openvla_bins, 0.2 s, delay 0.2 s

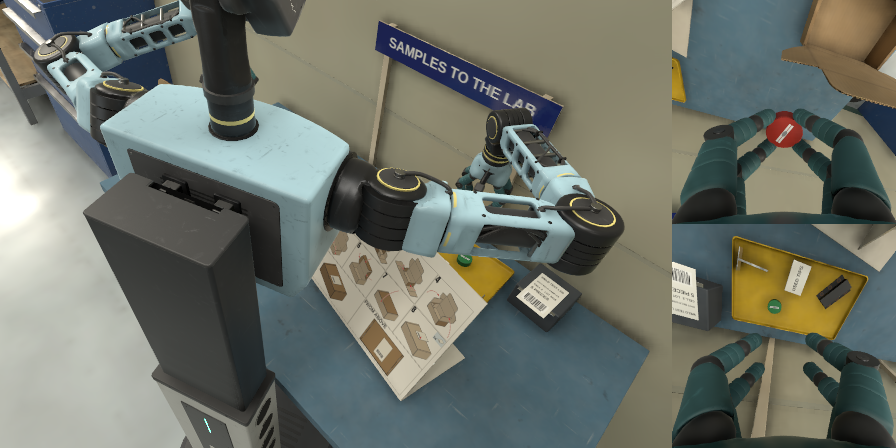R 337 -63 1053, 0 58 81, -85 -42 31, 44, tips 19 -30 131, 19 30 131, -19 30 131, -19 -30 131. L -235 -315 1075, 5 47 88, -91 -34 23, 17, tips 19 17 130, 19 -16 131, -19 -16 131, -19 17 130. Base. Camera 956, 6 -68 -73

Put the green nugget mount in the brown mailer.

128 151 153 121 130 136 102 128 128 128 128 128 128 128 128 128 128 128 128 128 128 128 128 128 128 4 128 128 128 128 128 128 128 128 128 128 128 128 128 128 128
